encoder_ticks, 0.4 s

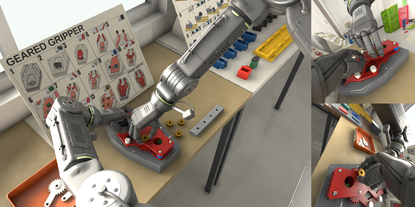R joints 125 22 -146 110 95 -8 23, 495 -50 76, 0 0 -100, 55 83 0, 15, tips 12 26 104, 21 54 105, 5 52 105, -8 34 49, -18 34 44. L joints 79 3 -89 32 137 -81 -74, 557 -39 53, -32 -17 -93, 14 96 -22, 0, tips 27 -65 79, 24 -92 102, 4 -33 54, -8 -31 50, -19 -31 46. Torso joints 605. Base. Camera 199 316 701, 40 -56 -72, -80 -59 1
3471,2298,383,3304,3133,1954,2314,15,12,26,104,21,54,105,5,52,105,-8,34,49,-18,34,44,2942,2079,1037,2407,3602,1125,1204,0,27,-65,79,24,-92,102,4,-33,54,-8,-31,50,-19,-31,46,605,0,0,2048

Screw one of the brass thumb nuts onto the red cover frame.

3339,2378,601,3386,2663,1517,3021,0,15,35,101,19,49,103,6,49,104,-8,35,47,-18,34,43,2943,2079,1031,2409,3595,1129,1208,0,27,-65,79,22,-84,104,4,-33,54,-8,-32,49,-18,-31,46,605,0,0,2048
